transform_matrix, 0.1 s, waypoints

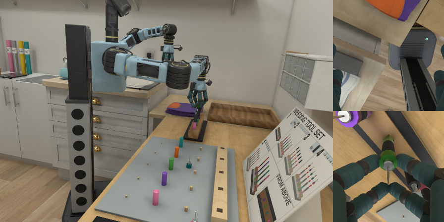R 484 -136 146, 0 0 -100, 44 -90 0, 14, tips 18 -15 130, 19 15 130, -19 7 127, -19 -7 127. L 393 225 299, 0 0 -100, 0 -100 0, 112, tips 19 66 131, 19 -66 131, -19 -66 131, -19 66 131. Base. Camera 66 -1250 466, 22 93 -29, 98 -21 6
right matrix: 0.899 0.439 0.002 0.484 0.439 -0.899 -0.002 -0.136 0.000 0.003 -1.000 0.146; gripper: 0.014; thumb: 0.018 -0.015 0.130; index: 0.019 0.015 0.130; middle: -0.019 0.007 0.127; ring: -0.019 -0.007 0.127
left matrix: 1.000 0.000 -0.002 0.393 0.000 -1.000 -0.001 0.225 -0.002 0.001 -1.000 0.299; gripper: 0.112; thumb: 0.019 0.066 0.131; index: 0.019 -0.066 0.131; middle: -0.019 -0.066 0.131; ring: -0.019 0.066 0.131
base: 0.000 0.000 0.000

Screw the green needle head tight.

right matrix: 0.994 -0.109 -0.001 0.482 -0.109 -0.994 -0.003 -0.126 -0.001 0.003 -1.000 0.146; gripper: 0.000; thumb: 0.018 -0.009 0.128; index: 0.019 0.003 0.126; middle: -0.019 0.004 0.126; ring: -0.019 -0.004 0.126
left matrix: 1.000 0.000 -0.001 0.393 0.000 -1.000 0.000 0.224 -0.001 0.000 -1.000 0.299
